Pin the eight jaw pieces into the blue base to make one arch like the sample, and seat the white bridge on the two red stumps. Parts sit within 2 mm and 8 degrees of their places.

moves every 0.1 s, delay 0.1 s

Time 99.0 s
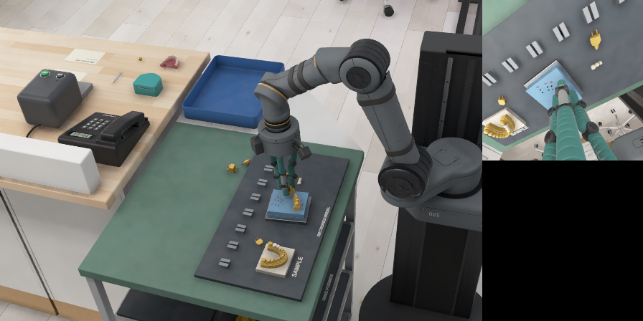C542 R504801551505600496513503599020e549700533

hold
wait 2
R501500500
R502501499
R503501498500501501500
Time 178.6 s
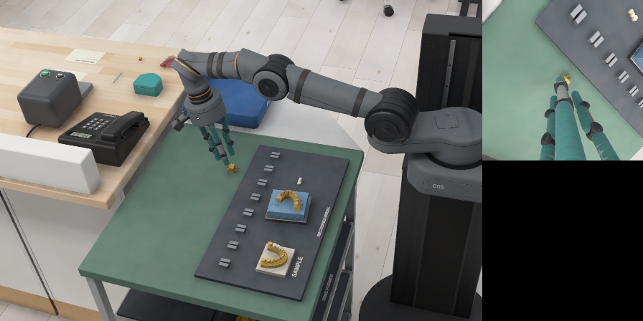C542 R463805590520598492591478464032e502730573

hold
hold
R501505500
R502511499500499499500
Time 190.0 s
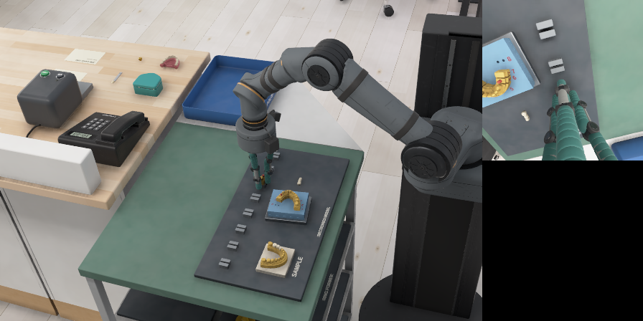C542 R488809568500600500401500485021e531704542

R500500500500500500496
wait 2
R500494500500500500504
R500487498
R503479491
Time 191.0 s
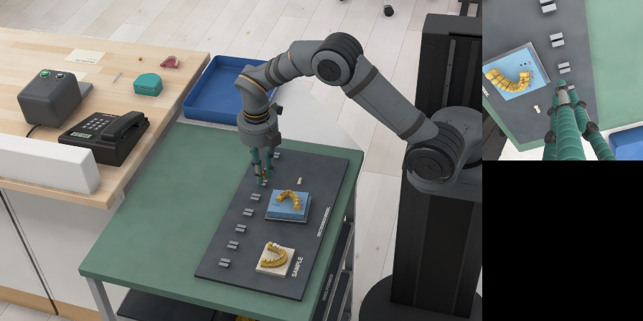C542 R490798559500600501401500485020e536696535

R514490453503500498500
R510502465
R506514479
R502516492500500499500
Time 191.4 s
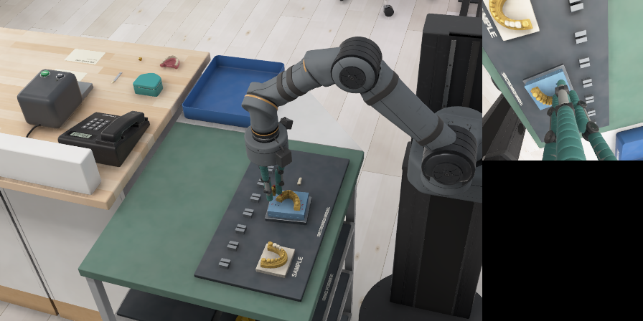C542 R496795540502600506401503485020e543692521

R501512499
R500506500
R500502500
hold
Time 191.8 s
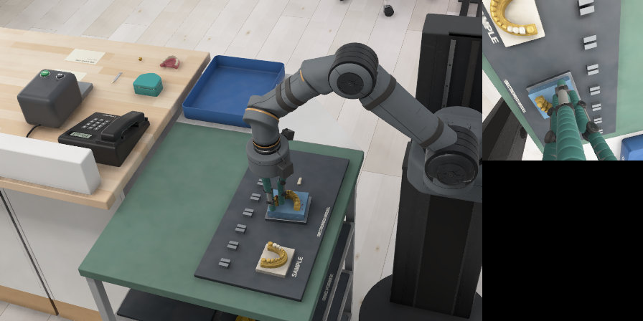C542 R497801538503600506401504485020e541694520

hold
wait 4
R501501502
R501501504
R501501504
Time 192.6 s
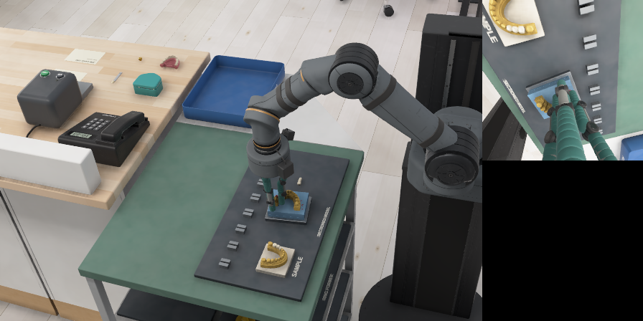C542 R497801538503600506401504485020e542694520

R501501503
R501502501
R500502500
R500502500
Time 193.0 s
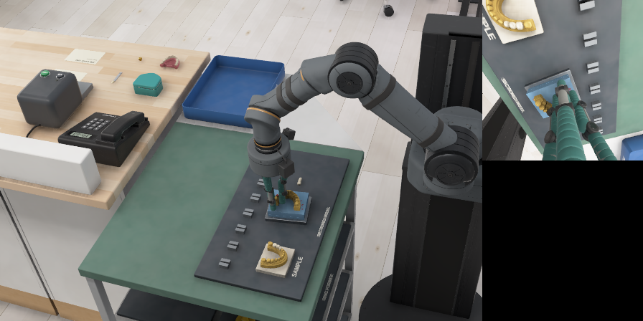C542 R497802539503600506401504485020e542694521

R500503500
R500503500499499500500
R500503501498499501500
R500504501496500501500
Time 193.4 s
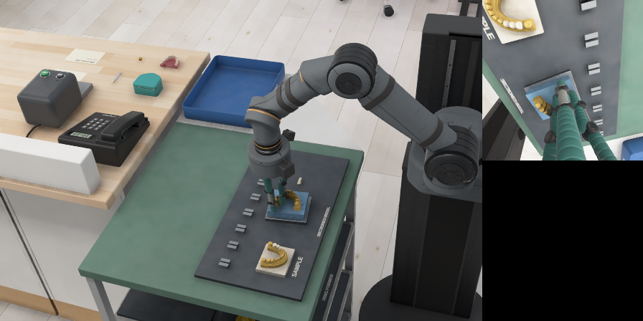C542 R497803539503600505401503484020e541695522

R500505501496501501500
R500504501497500501500
R501503500
hold
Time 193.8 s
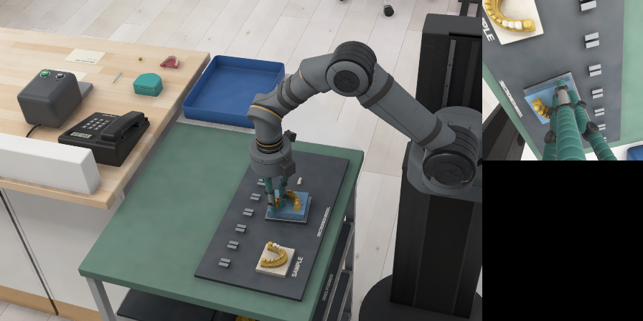C542 R497805540501600500401501484020e541695524

R500501500
Re501504499
hold
hold
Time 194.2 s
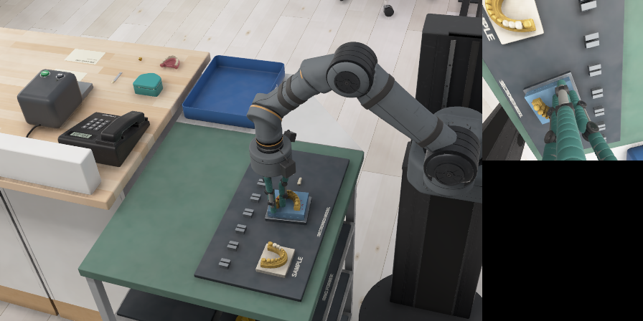C542 R497805540501600500401501484020e541696524

hold
R500501500500500500510
R500501500500500500506
hold
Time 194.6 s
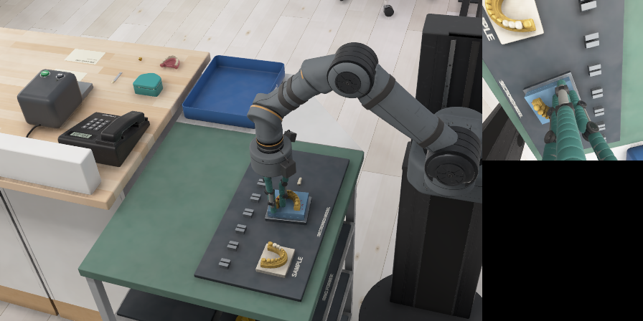C542 R497805540501600500401501484021e542696524

hold
R500496500
R500489500
R501484502501508500500
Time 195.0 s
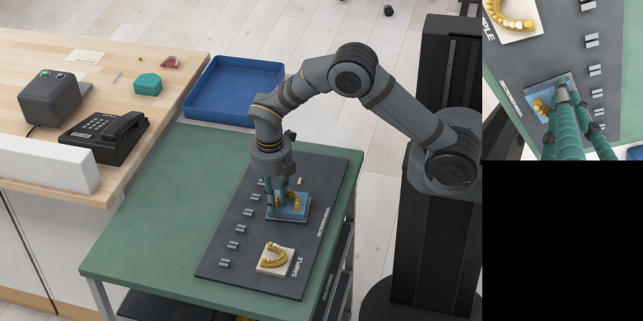C542 R497804540501600500401501484026e542696524

R503482505503520500500
R506486508505532500496
R507492510506540501500
R507496511507543501500
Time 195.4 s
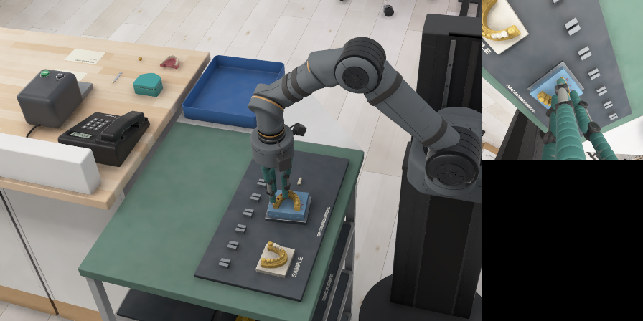C542 R499797542501600506402500521022e545692522

R507497511508544502500
R507498511508544504500
R508497511508545505500
R508497511508545506500
